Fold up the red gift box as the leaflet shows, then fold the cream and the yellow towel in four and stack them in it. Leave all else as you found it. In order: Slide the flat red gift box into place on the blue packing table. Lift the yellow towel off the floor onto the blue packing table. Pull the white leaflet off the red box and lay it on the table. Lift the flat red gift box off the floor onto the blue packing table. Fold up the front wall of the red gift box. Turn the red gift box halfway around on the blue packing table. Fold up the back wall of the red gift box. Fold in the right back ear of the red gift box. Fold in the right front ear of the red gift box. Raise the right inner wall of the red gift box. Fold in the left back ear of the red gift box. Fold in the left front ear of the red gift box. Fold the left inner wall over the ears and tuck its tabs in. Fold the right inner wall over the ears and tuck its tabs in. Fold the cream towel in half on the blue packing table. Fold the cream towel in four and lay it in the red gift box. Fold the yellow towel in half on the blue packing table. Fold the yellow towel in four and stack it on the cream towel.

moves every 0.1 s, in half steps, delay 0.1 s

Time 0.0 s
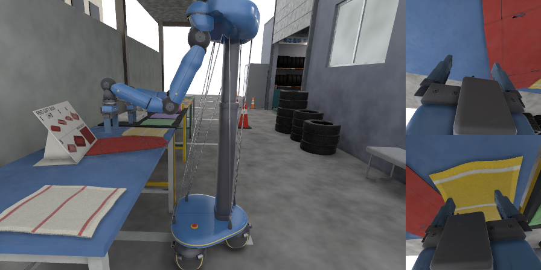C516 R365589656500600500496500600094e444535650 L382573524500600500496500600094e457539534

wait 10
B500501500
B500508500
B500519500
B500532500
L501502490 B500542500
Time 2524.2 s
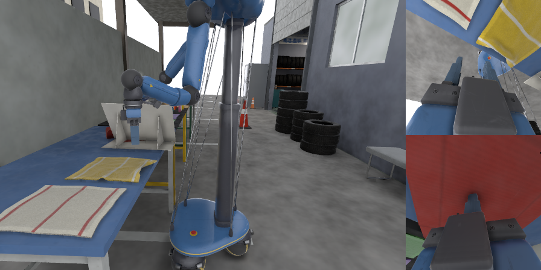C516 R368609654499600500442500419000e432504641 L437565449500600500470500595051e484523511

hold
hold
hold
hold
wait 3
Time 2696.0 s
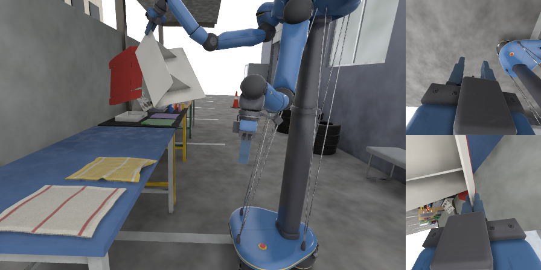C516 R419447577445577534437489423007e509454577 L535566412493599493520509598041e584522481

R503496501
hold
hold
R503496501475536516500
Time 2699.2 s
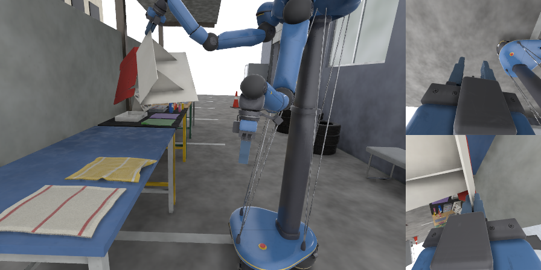C516 R419447577446577534430481431007e509454577 L535566412493599493520509598041e584522481

R503496501550430471500
R502498499508488497500
R502498499463552524500
R502496499441582535500
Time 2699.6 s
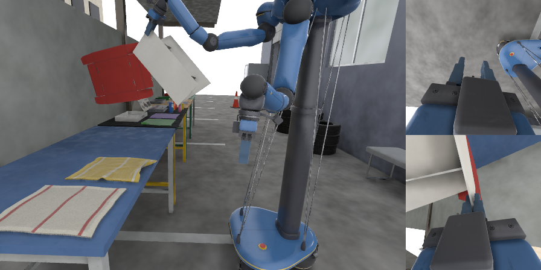C516 R419447577445577533450501413007e509455577 L535566412493599493520509598041e584522481

R503496501443584534500
R503496501445582533500
R503496501444580535500
R503496501443582536500
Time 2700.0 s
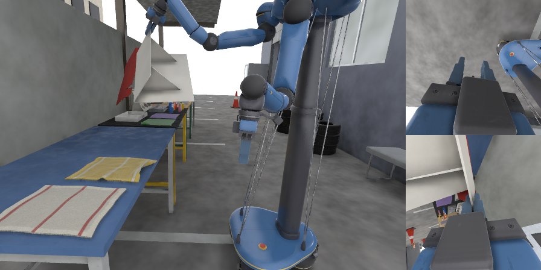C516 R419447577446577534416454470007e508453577 L535566412493599493520509598041e584522481

R503496501451570531500
R503496501492512505500
R502498499535446478500
R503498498556418465500
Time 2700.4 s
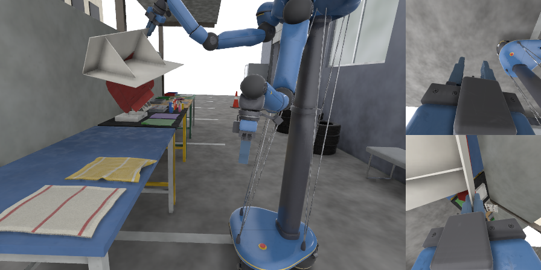C516 R419446577446577535421440510007e508453577 L535566412493599493520509598041e584522481

R503494501555418467500
R503496501555420467500
R503498501557418466500
R502498499557418466500
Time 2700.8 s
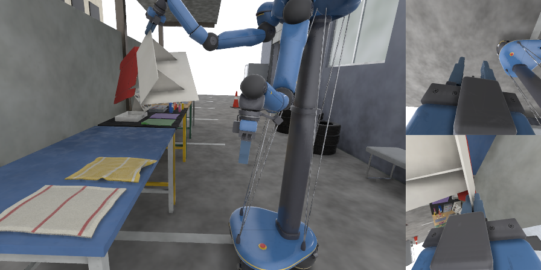C516 R419447577446577534429481432007e509454577 L535566412493599493520509598041e584522481

R502496499549430469500
R502496499508488495500
R503496501463552524500
R503498501443582536500
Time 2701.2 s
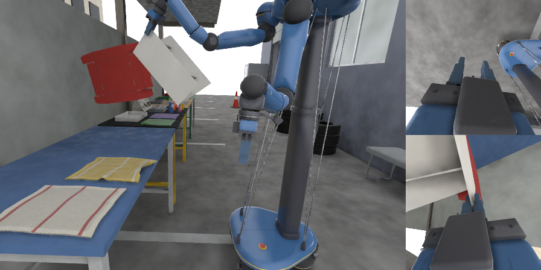C516 R419447577446577533456507411007e509454577 L535566412493599493520509598041e584522481

R503496501443584534500
R502496499445582533500
R502496499444580535500
R503496501443580536500
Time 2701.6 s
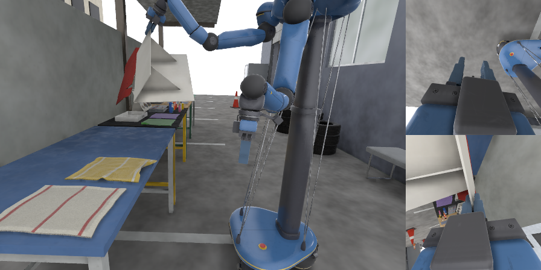C516 R419447577446577534416454471007e508453577 L535566412493599493520509598041e584522481

R503496501451570531500
R503496501492512505500
R503498501535448478500
R503498501556418465500
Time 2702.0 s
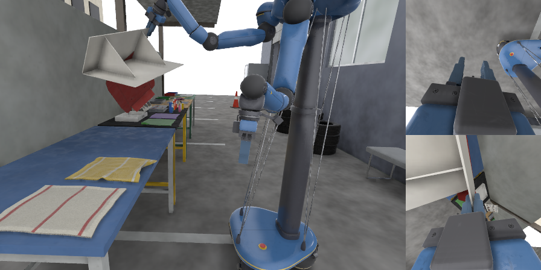C516 R419447577447577534418443502007e508453577 L535566412493599493520509598041e584522481

R502494499558416468500
R502496499555418467500
R502498499556418465500
R503496501559418465500
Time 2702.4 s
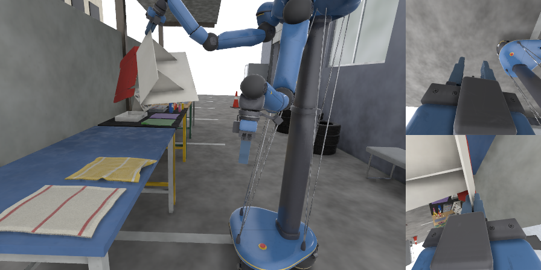C516 R419447577446577534430481431007e508453577 L535566412493599493520509598041e584522481

R503496501550430471500
R502498499508488495500
R503496501463552524500
R502496499444582535500
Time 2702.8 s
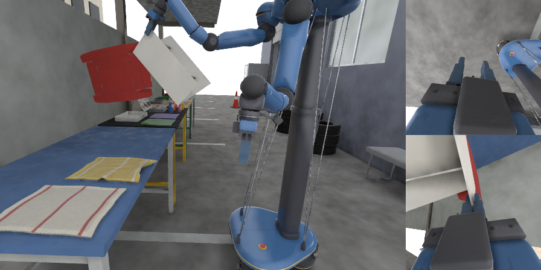C516 R419447577445577533450501413007e509454577 L535566412493599493520509598041e584522481

R503496501443584534500
R503496501443582534500
R503498501444582535500
R503496501444582535500
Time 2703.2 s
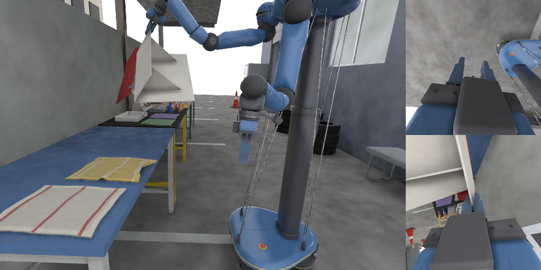C516 R419447577446577534416454471007e508453577 L535566412493599493520509598041e584522481

R502496499451570531500
R502496499490510506500
R503498501535446478500
R503498501557418466500
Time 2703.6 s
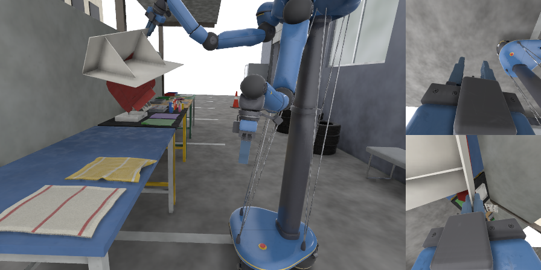C516 R419447577447577534418443501007e508453577 L535566412493599493520509598041e584522481

R503494501556418469500
R503496501555420467500
R502498499552424467500
R502496499532454480500
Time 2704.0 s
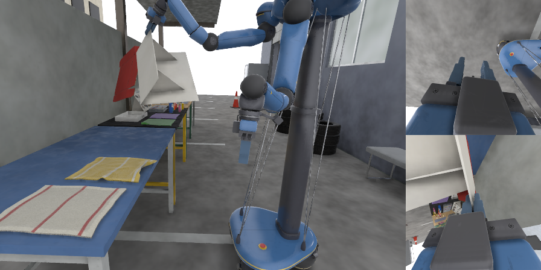C516 R419447577446577534430481432007e508454577 L535566412493599493520509598041e584522481

hold
R502498499500500500500
R503498501
hold
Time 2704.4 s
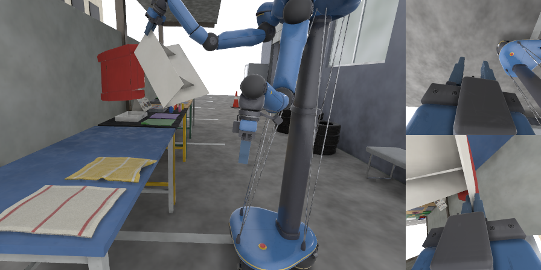C516 R419447577446577533438491422007e508454577 L535566412493599493520509598041e584522481

hold
hold
hold
hold
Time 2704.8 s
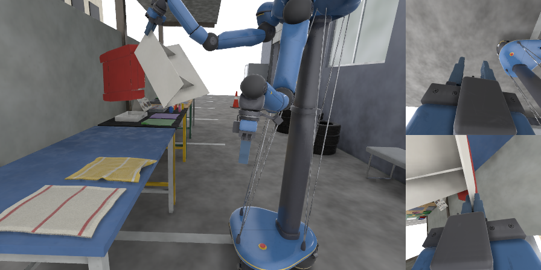C516 R419447577446577534438491422007e508453577 L535566412493599493520509598041e584522481

hold
hold
hold
hold
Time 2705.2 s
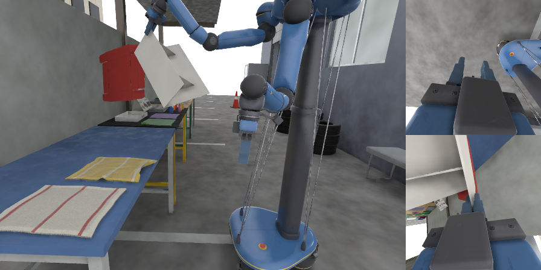C516 R419447577446577533438491422007e508454577 L535566412493599493520509598041e584522481

hold
hold
hold
hold
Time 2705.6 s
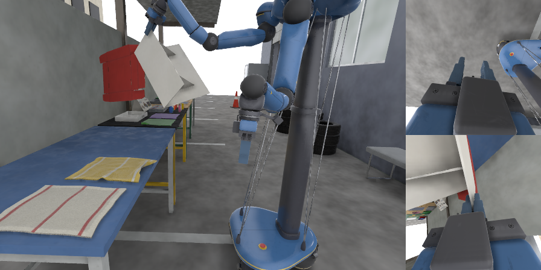C516 R419447577446577533438491422007e508454577 L535566412493599493520509598041e584522481

hold
hold
hold
hold
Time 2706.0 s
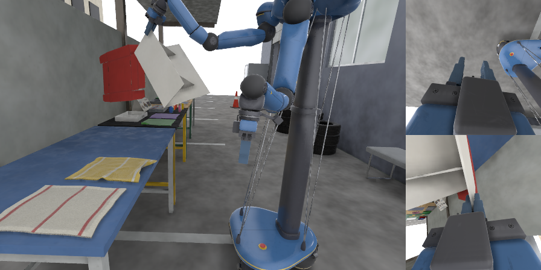C516 R419447577446577533438491422007e508454577 L535566412493599493520509598041e584522481

hold
hold
hold
hold
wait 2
